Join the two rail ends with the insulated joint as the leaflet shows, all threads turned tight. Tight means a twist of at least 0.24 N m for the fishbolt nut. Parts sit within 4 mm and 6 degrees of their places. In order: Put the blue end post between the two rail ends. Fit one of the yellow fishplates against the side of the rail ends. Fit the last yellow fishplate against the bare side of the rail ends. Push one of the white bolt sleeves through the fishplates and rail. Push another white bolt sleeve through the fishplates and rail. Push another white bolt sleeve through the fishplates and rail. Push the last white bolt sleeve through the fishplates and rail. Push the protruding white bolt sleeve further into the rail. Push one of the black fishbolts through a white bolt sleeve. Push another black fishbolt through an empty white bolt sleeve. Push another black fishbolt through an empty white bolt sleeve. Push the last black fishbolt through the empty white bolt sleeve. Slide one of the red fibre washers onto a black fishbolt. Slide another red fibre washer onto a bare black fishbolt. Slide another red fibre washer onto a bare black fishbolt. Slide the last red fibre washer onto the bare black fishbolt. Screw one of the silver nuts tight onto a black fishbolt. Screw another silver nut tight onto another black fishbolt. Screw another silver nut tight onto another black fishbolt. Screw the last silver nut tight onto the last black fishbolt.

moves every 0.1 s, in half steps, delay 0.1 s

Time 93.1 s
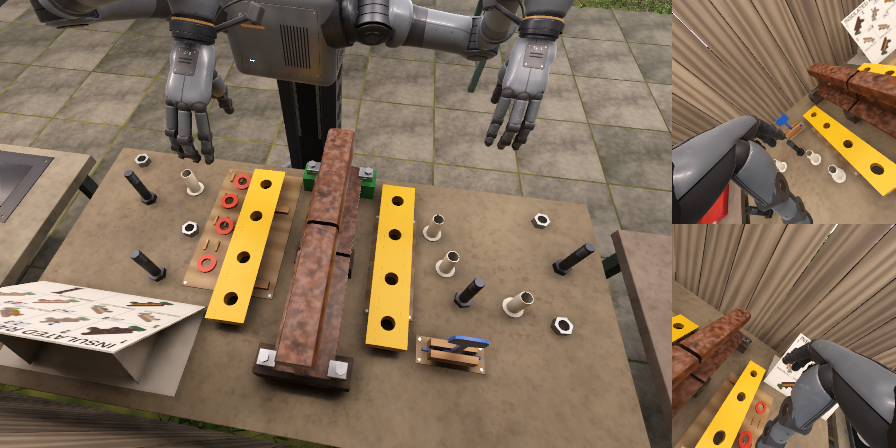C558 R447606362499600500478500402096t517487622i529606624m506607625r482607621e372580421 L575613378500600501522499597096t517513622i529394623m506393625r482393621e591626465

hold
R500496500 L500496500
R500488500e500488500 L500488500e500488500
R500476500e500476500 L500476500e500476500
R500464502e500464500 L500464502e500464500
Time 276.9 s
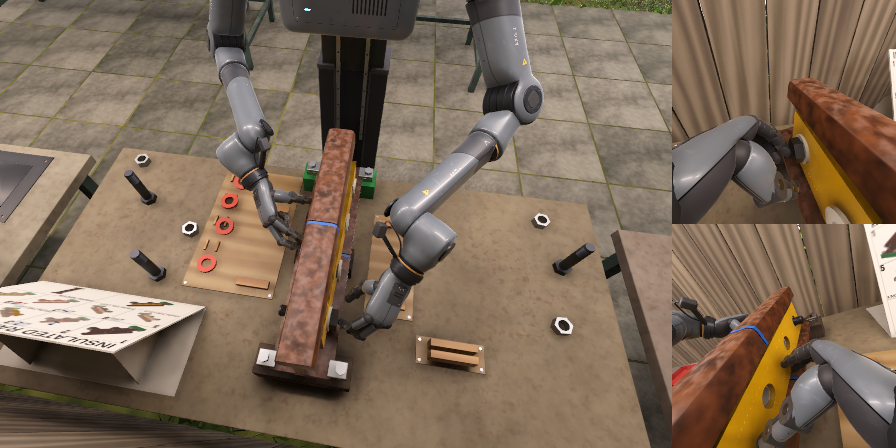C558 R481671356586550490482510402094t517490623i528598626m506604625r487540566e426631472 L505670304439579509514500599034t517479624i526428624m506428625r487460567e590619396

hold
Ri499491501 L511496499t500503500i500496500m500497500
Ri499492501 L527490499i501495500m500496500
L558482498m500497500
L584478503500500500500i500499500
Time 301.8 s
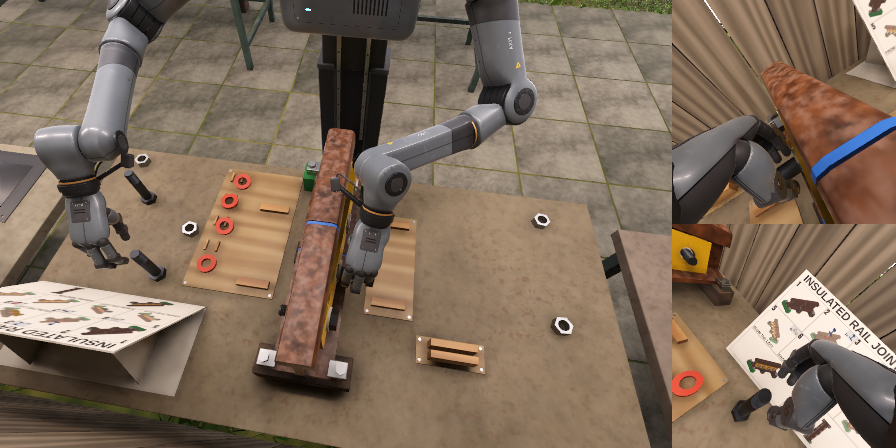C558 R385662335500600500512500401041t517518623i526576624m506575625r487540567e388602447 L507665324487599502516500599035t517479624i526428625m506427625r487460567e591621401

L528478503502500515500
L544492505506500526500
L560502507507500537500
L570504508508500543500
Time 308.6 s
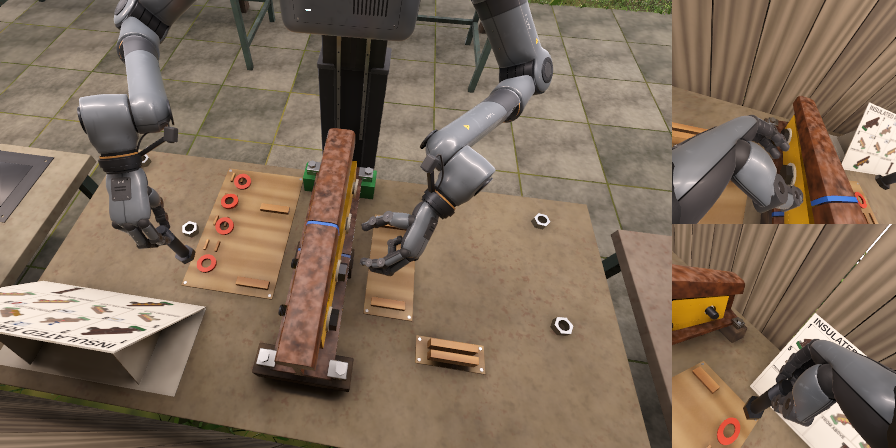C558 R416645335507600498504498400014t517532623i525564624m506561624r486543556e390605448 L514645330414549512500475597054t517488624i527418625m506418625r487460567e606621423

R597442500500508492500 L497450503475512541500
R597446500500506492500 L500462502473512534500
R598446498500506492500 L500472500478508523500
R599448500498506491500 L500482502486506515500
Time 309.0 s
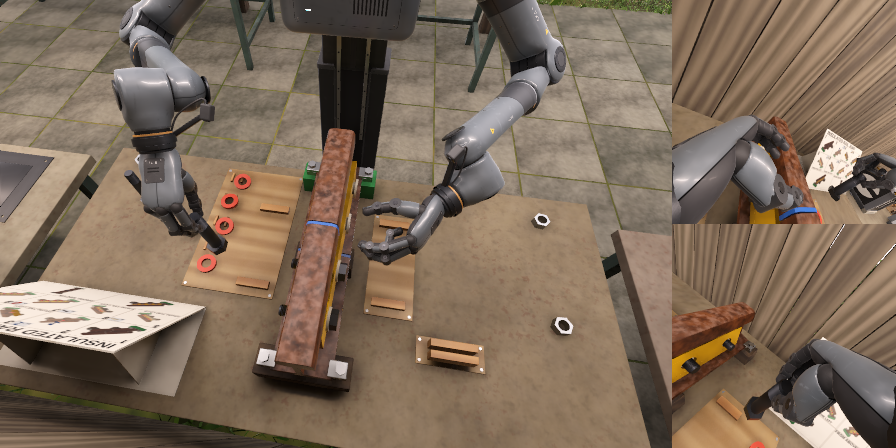C558 R439632335513599497498498400014t517532623i525564624m506561624r486543556e395610438 L514633330403522513512495599054t517488624i527418625m506418625r487460567e611617424

R599450500498506491500 L499492504494504509500
R599454500500508492500
R601454499500508492500
R601458499498506491500 L500500500
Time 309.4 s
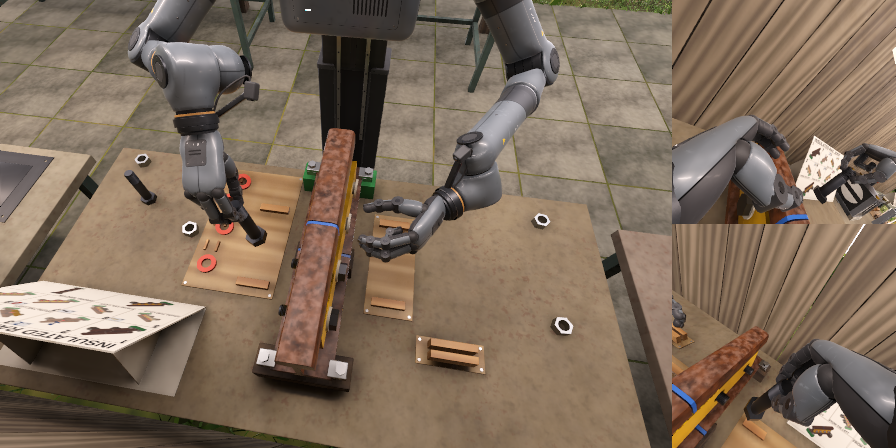C558 R458623335518598496493497400014t517532623i525564624m506561624r486543556e401612428 L513631331403517514514500599054t517488624i527418625m506418625r487460567e609619425

R603460500498506491500
R601460499498506491500
R595462499498506491500
R584468501500506492500
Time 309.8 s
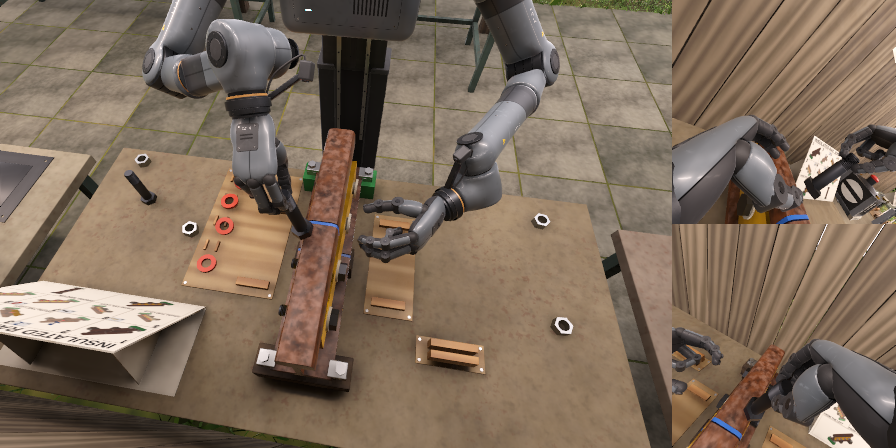C558 R483613334524597494487497401014t517532623i525565624m506561624r486543556e415614411 L513631330403517514515500599054t517488624i527418625m506418625r487460567e609619425

R562476501500504494500
R537484501499504496500
R516490502
hold
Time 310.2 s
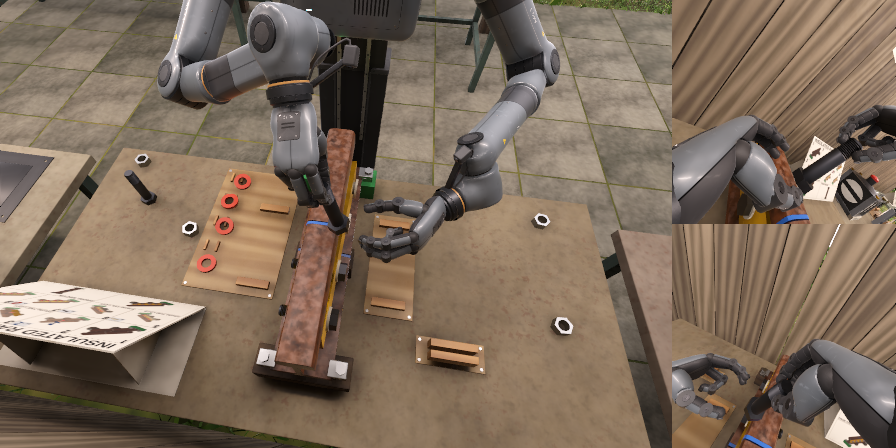C558 R495610334527596493484497401014t517532623i525565624m506561624r486543556e421613406 L514631330403517514515500599054t517488624i527418625m506418625r487460567e609619425

hold
hold
L493490502t500495500i500502500m500504500
L484480504500500502500t500493500i500505500m500506500
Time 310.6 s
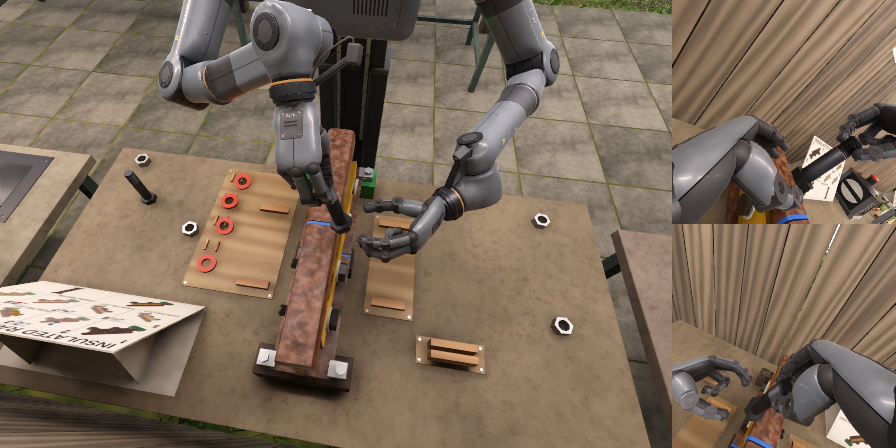C558 R495609334527596493484497401014t517532623i525565624m506561624r486543556e422613405 L513631330403517514515500599054t517488624i527418625m506418625r487460567e609619425

L472470505501500504500
L463464507503500505500t500495500i500505500m500506500
L454470509501502504500t500496500i499506500m500506500
L454482509t500496500i499506500m500506500
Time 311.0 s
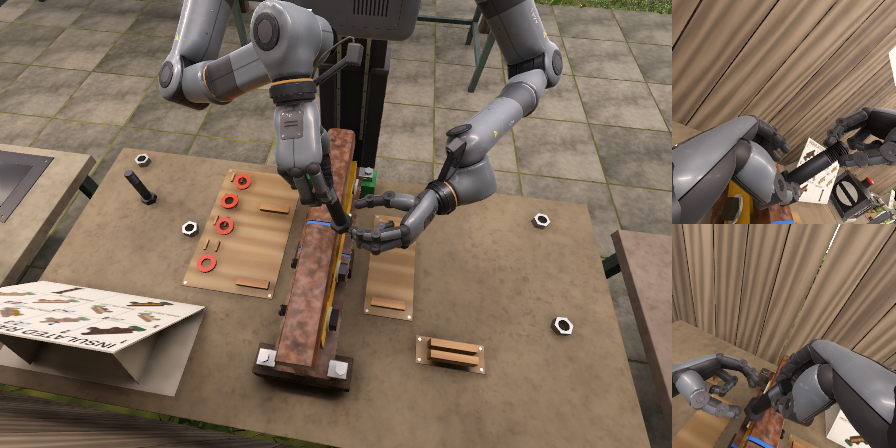C558 R495609334527596493484497401014t517532623i525565624m506561624r486543556e422613405 L508625331402515515515499599042t517482624i526423625m506425625r487460567e609618423

L461492507500500502500t500496500i499507500m500506500e486508488
L472498505t500496500i499507500m500506500e487508493
Rt503526489i499484494 L484500504t500495500i499507500m500506500e490506498
Lt500495500i499507500m500506500e496504499
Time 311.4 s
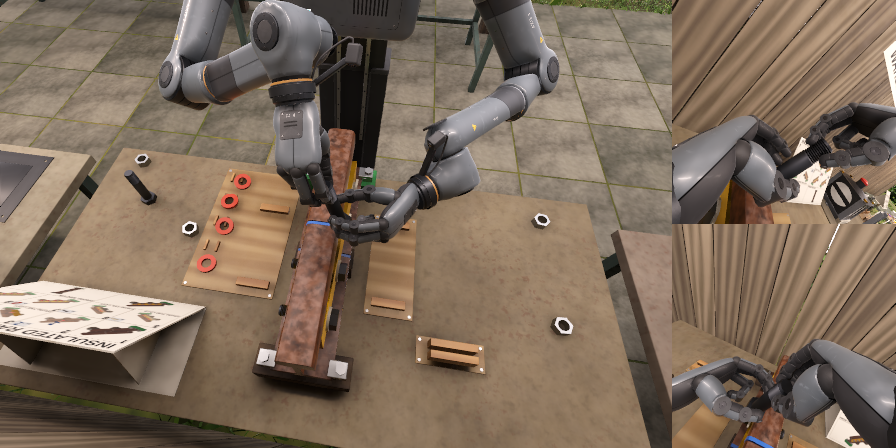C558 R495609334528596493484497401014t517532623i525565624m506561624r486543556e422613405 L499623333402513515515500599028t517477624i525432625m506433625r487460567e606620420

Lt500495500i499507500m500506500
Lt500495500i499507500m500506500
Lt500498499i500503499m500502499
Lt501486496i499508497m500506496r500500498
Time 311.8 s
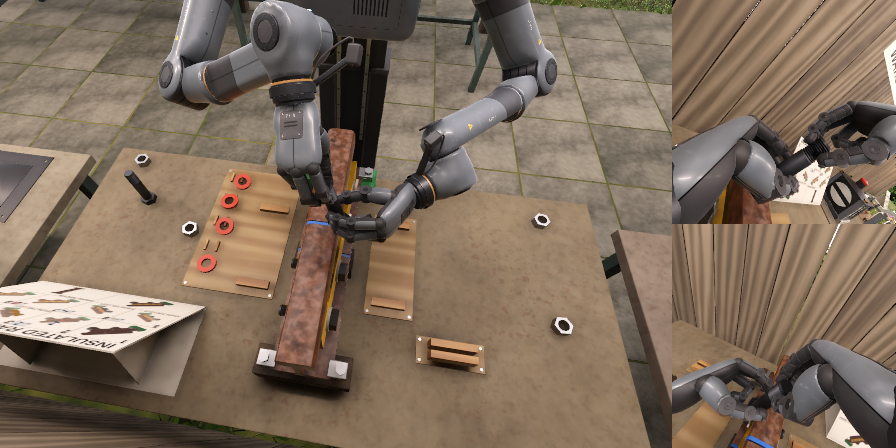C558 R495609334527596493484497401014t517532623i525564624m506561624r486543556e422613405 L499623333402513515515500599020t517474624i525437626m506438626r487460567e606620420

Lt503474491i499513495m500511494r500500497
Lt504467487i499517493m500515492
Lm500515493r500500497
Li499517493m500516493r500500497
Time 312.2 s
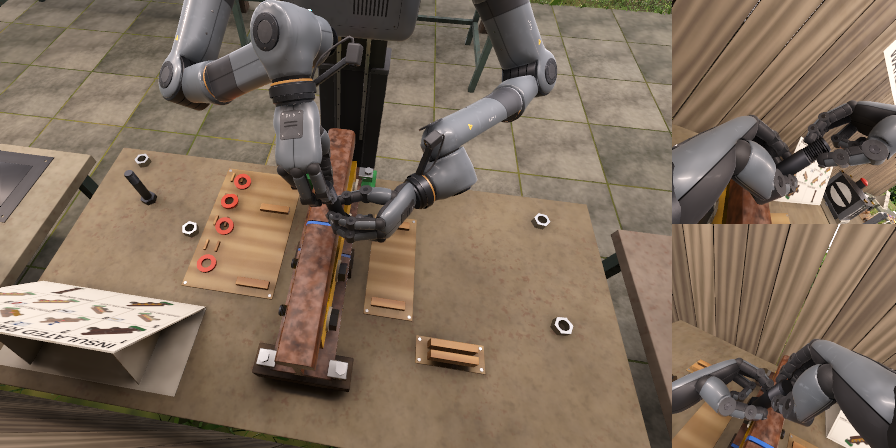C558 R495609334528596493484497401014t517532623i525564624m506561624r486543556e422613405 L499623333402513515515500599017t516472623i525439625m506439624r487460564e606620420

R500500500t503520493i499488496m500489495
Rt501507498i500496499m500496498 Lr500500497
R500498502t500499500i500501500m500501500
Rt500499500
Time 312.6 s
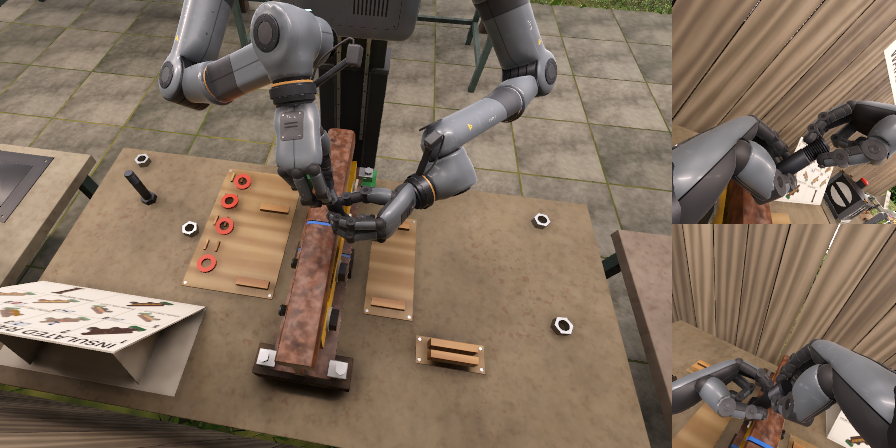C558 R495609334528596493484497401016t517531623i525565624m506561624r486543556e422613405 L499623333402513515515500599016t516471623i525438625m506439625r487459560e606620420

Rt500499500i500502500m500502500 Lr500499497
Rt500499500i500502500m500502500
Rt500494500i501506500m500507500r500499502
Rt500487500i501511500m500512500r500499505
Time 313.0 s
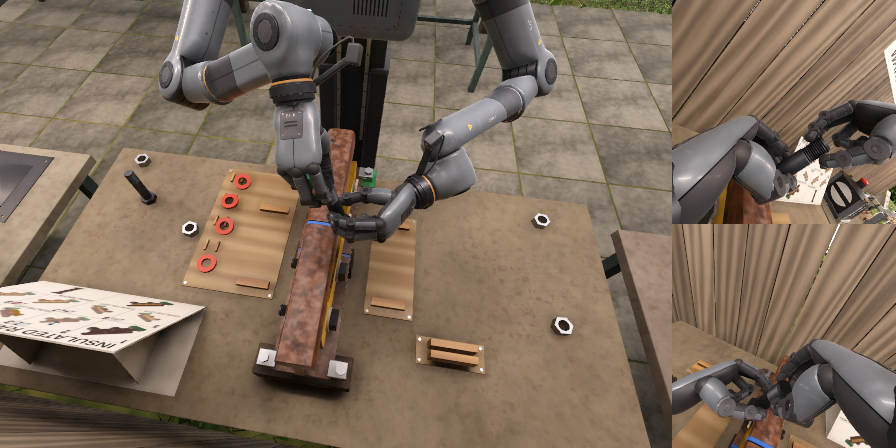C558 R495609334528596492484497401020t517529623i525567625m506563624r486542556e422613405 L499623333402513515515500599016t516471623i525439625m506439625r487459557e606620420

Rt500489500i501508500m500511500r500500506 Lr500499499
Rt500493500i500504500r500499505
Rt500498500r500499505
Rr500499504
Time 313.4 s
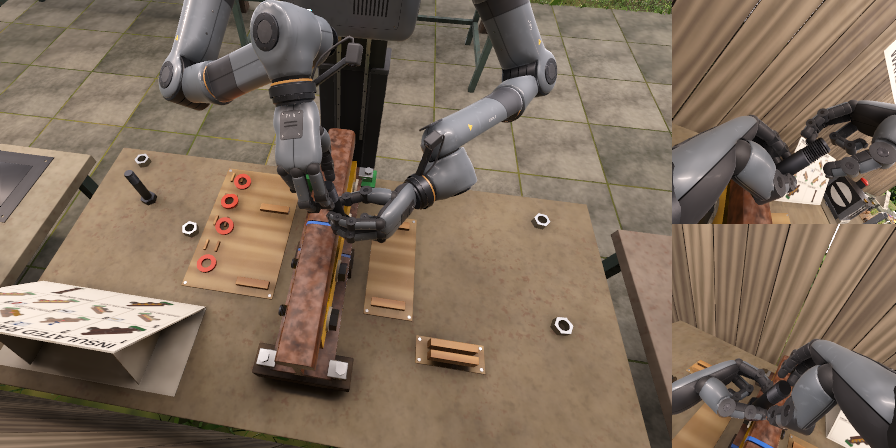C558 R495609334528596492484497401041t517518623i526576625m506575624r487541563e422613405 L499623333402513515515500599016t516471623i525439625m506439625r486458556e606620420

R500498502r500499503
R495486503
R491472504r500500501e492486490 L502498500
R480462505 L513502499
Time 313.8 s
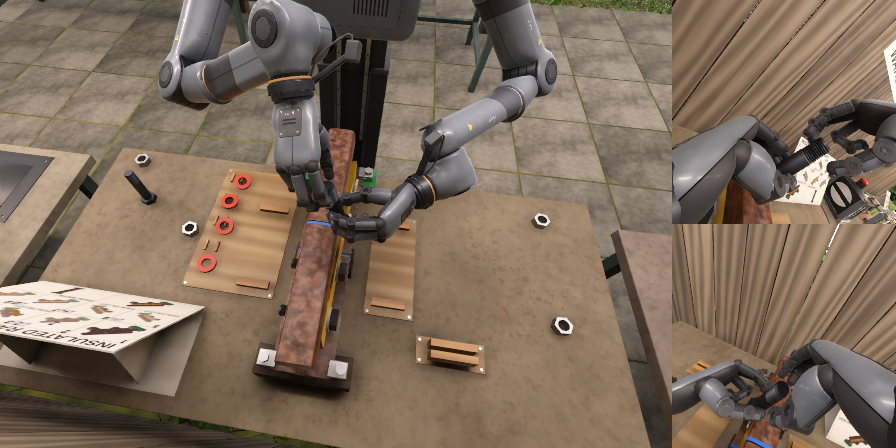C558 R494607334528596492484497401042t517517623i526576625m506575624r487540566e421612404 L499623333402513515515500599016t516471623i525439625m506439625r486458556e606620420

R469460509500498502500 L527508499500500498500
R456478511 L548518500500500492500
R443500512501498504500 L565524502498500483500
R426520514500496506500 L576526509494500467500
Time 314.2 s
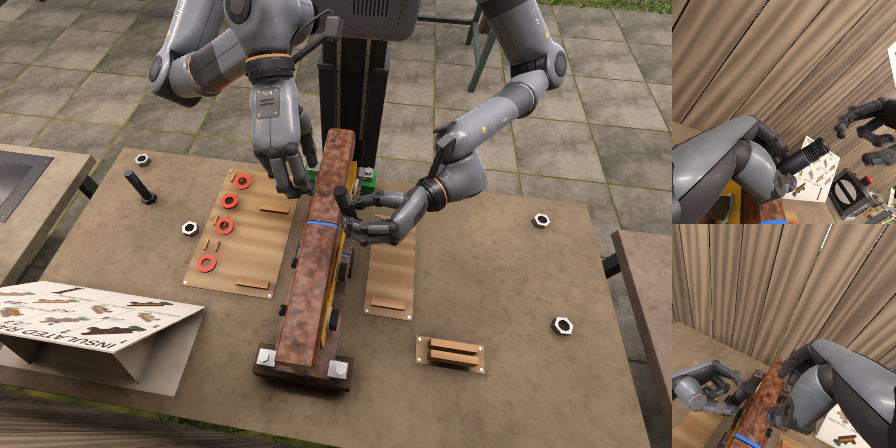C558 R487602336527596493484497401042t517517623i526576625m506575624r487540567e418611405 L506626332403517515515499599016t516471623i525439625m506439625r486458556e610617421

R409528518500496506500 L578526518493500455500
R398536519500496506500 L581532523491500446500
R394538520502496507500 L582540527491502438500t506469488
R394538520502496507500 L570554532490502433500
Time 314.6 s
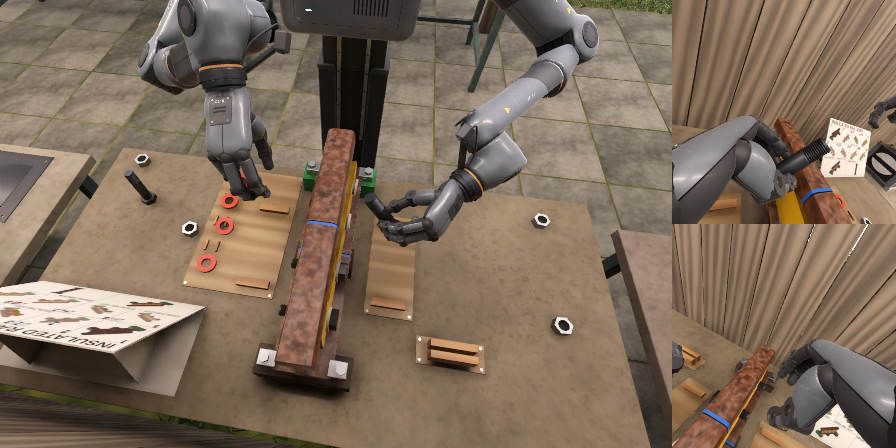C558 R464609339522597494488497401042t517517623i526576625m506575624r487540567e405614423 L527636337418555513515499599016t516472623i525439625m506439625r486458556e623603427

R396538521500496506500 L553566534489500431500
R397538523500496508500 L526580537489500431500
R398540528502496509500 L502586540489500431500
R399542530502496507500 L488582538489500437500
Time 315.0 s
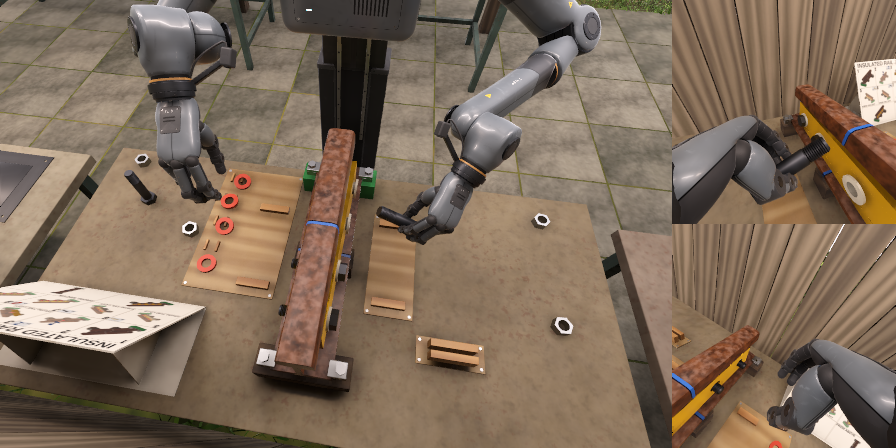C558 R444617344518598495491497400042t517517623i526576625m506575624r487540567e398614438 L535651343450586508516499599016t517472623i525439625m506439625r486458556e623604432

R400544534500496506500 L481572534491500448500
R401546539500496506500 L476558529493500461500
R405546542500496506500 L472542522496500474500
R410546545502496507500 L470524513498500485500
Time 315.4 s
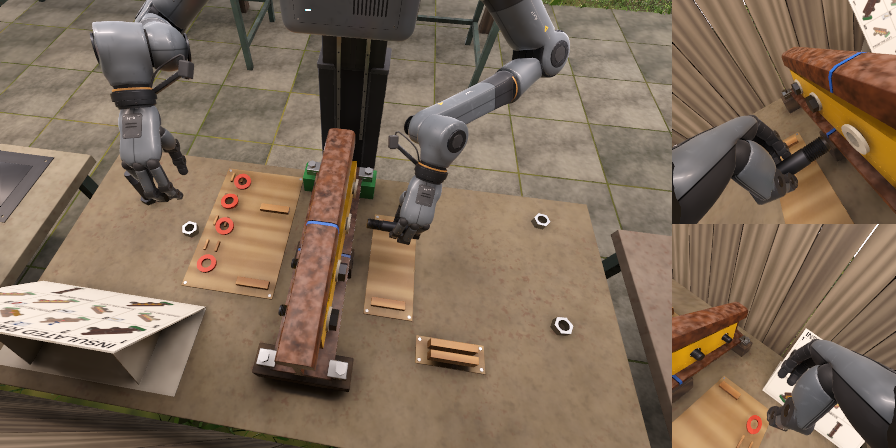C558 R423627351514599497494497400042t517517623i526576625m506575624r487540567e395612457 L532667350482598503515500599016t517472623i525439625m506439625r486458556e614615432

R411548548502496507500 L471512509
R412550552500496506500 L482504506
R415550557500496506500 L493500502
R417550559502496507500
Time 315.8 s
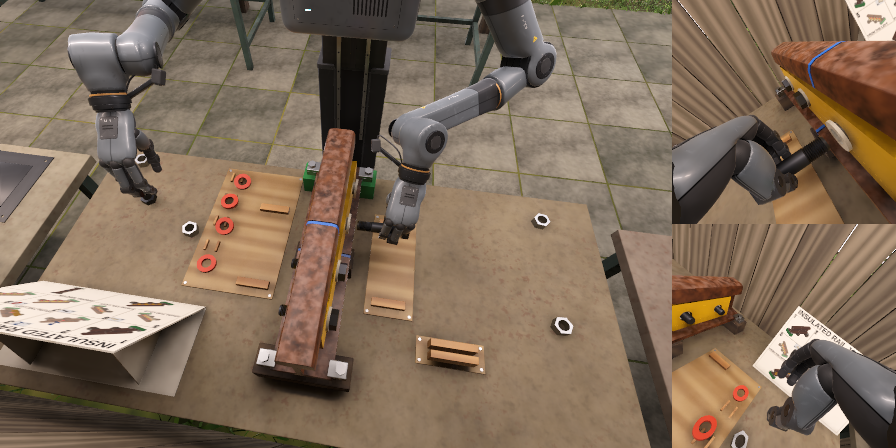C558 R403637362510599498498498400042t517517623i526576625m506575624r487540567e396610473 L527670351487599502516500599016t517472623i525439625m506439625r486458556e608620431

R419550560502496507500
R419552560500496506500 L500496500
R419552560500496506500
R419550560
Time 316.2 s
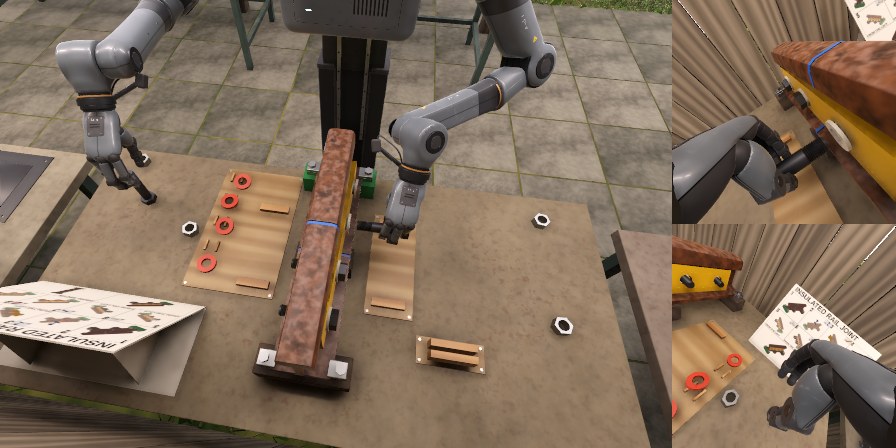C558 R385648375505600499501499400042t517517623i526576625m506575624r487540567e400607485 L527670351487599502516500599016t517472623i525439625m506439625r486458556e608620431

R419550558501498504500
R424548557500496506500
R431542551502496507500
R449530537
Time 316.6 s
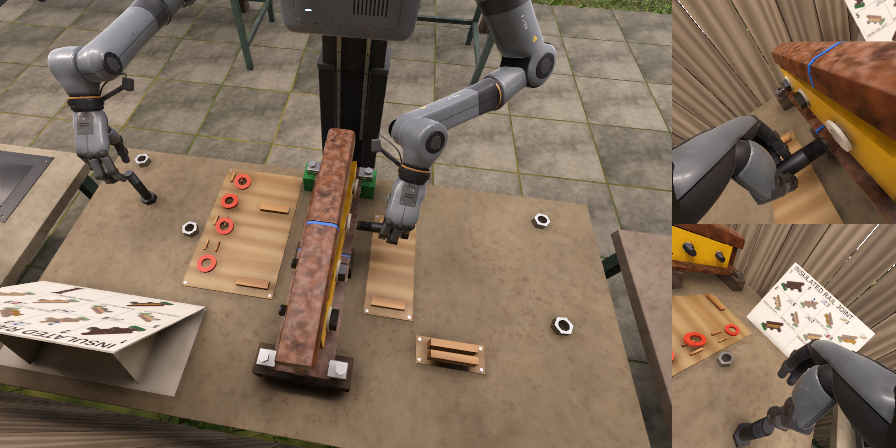C558 R369659388502600499504499400042t517517623i526576625m506575624r487540567e402605492 L527670351487599502516500599016t517472623i525439625m506439625r486458556e608620431

R469520523
R485508511500500502500
R495502503
hold
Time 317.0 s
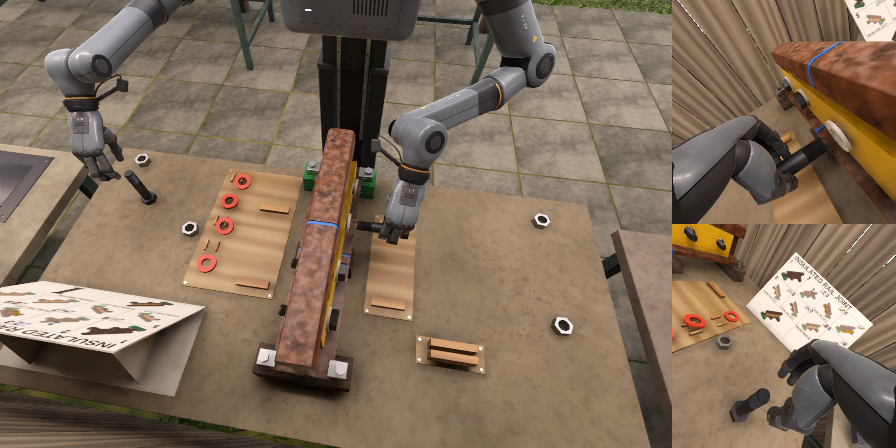C558 R363663392500600500504500400042t517517623i526576625m506575624r487540567e402604493 L527670351487599502516500599016t517472623i525439625m506439625r486458556e608620431

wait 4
L500494500
hold
hold
hold
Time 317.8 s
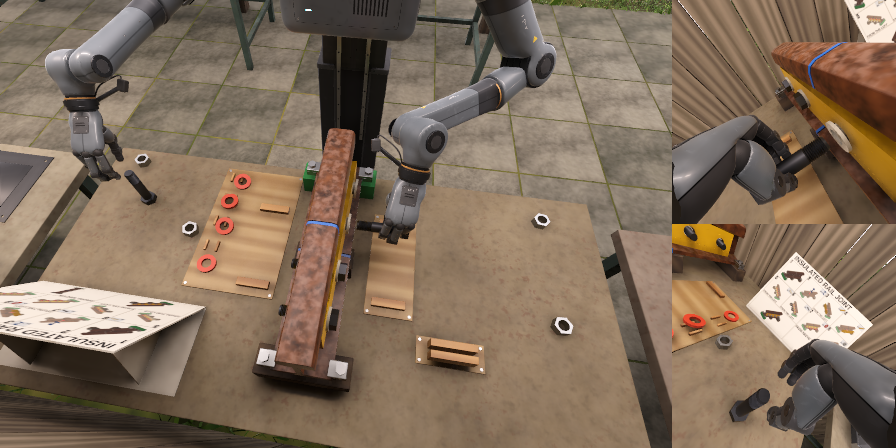C558 R363663392500600500504500400042t517517623i526576625m506575624r487540567e402604493 L527669351487599502516500599016t517472623i525439625m506439625r486458556e608620431

L491496504499502496500
L480496505500504494500
L474496504499504496500
L475496502
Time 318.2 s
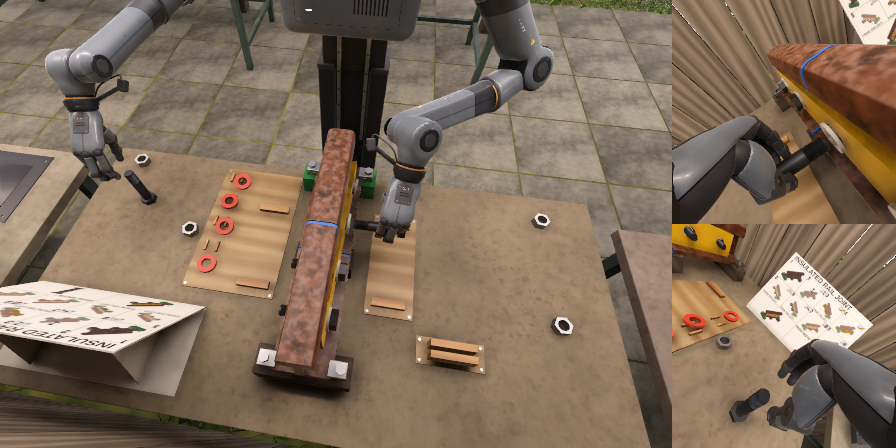C558 R363663392500600500504500400042t517517623i526576625m506575624r487540567e402604493 L525669352489599502517500598016t517472623i525439625m506439625r486458556e607621430

L481496503
L487496503
L493498502
hold
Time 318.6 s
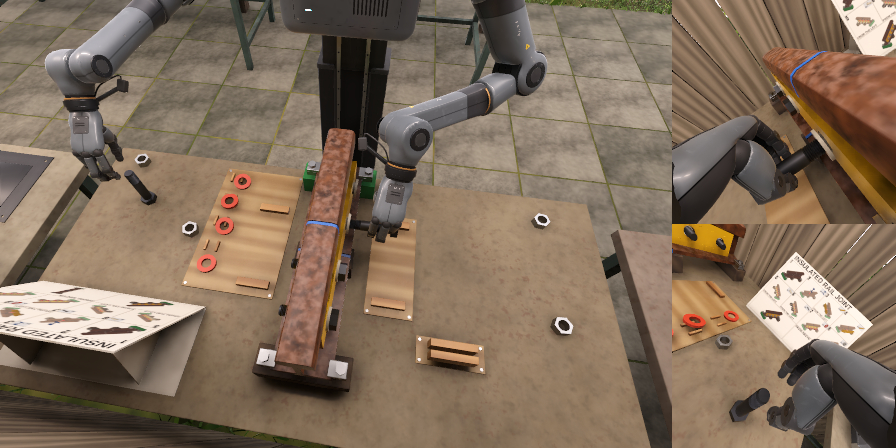C558 R363663392500600500504500400042t517517623i526576625m506575624r487540567e402604493 L521669352490599502518500598016t517472623i525439625m506439625r486458556e604624428

Lt503468487m500515493
hold
L500496502
L493496502
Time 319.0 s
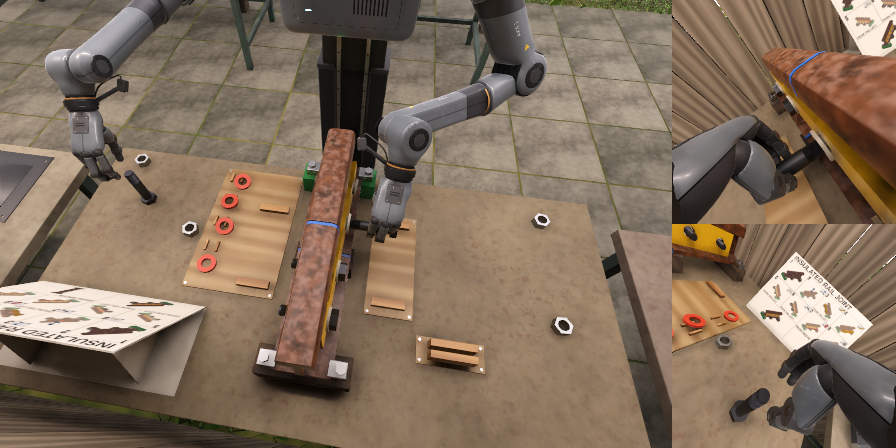C558 R363663392500600500504500400042t517517623i526576625m506575624r487540567e402604493 L521669352490599502518500598016t516472623i525439625m506439625r486458556e604624428

L485496502
L478496505
L474498506
L470498505
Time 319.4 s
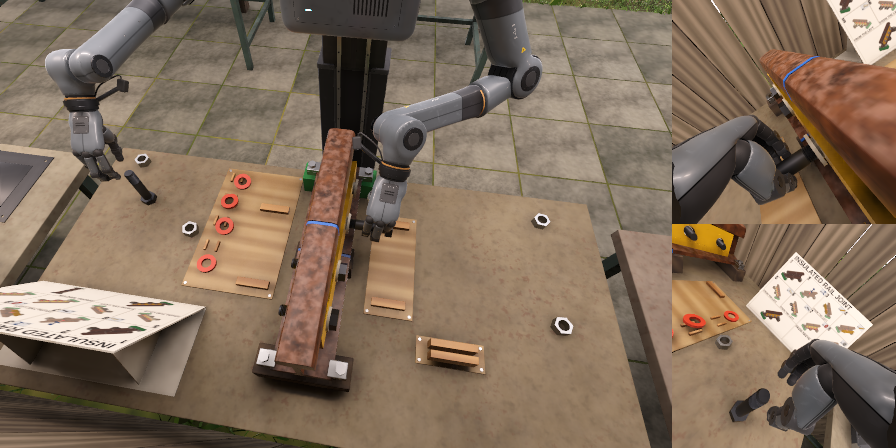C558 R363663392500600500504500400042t517517623i526576625m506575624r487540567e402604493 L516669353490599502518500598016t516472623i525439625m506439625r486458556e601626427

L470498505e483508485
L476496504
L483496504
hold
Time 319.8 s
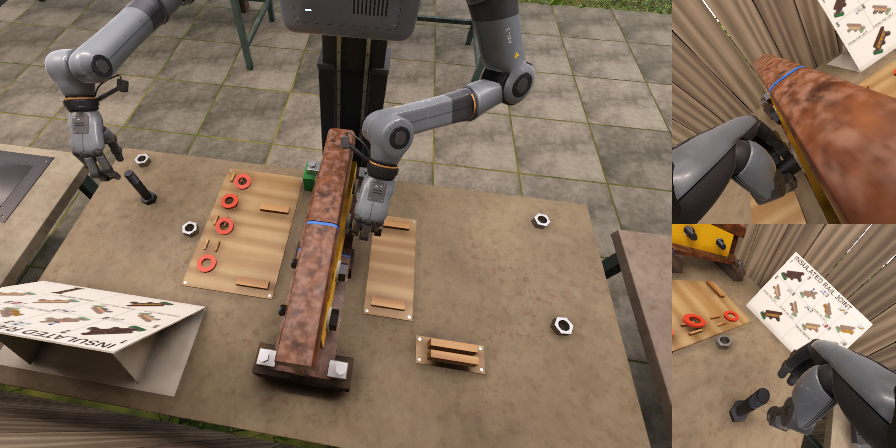C558 R363663392500600500504500400042t517517623i526576625m506575624r487540567e402604493 L511669353490599502518500598016t516472623i525439625m506439625r486458556e597627425

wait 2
Lt502483495i499509497m500508496
Lt499500500i500501500m500501500
Lt500501500i500499500m500499500
Lt500501500i500498500m500499500
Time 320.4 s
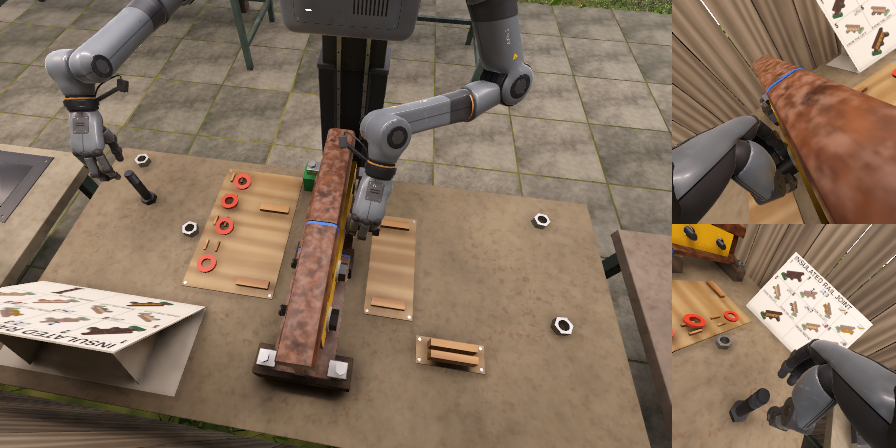C558 R363663392500600500504500400042t517517623i526576625m506575624r487540567e402604493 L511669353490599502518500598018t516473623i525438625m506438625r486458556e597627425

L500498502t500501499m500498499
Lt500502499i500498499m500498499
Lt501507500i501491500m500491499r500501504
Lt501505500i501490499m500490499r500502506
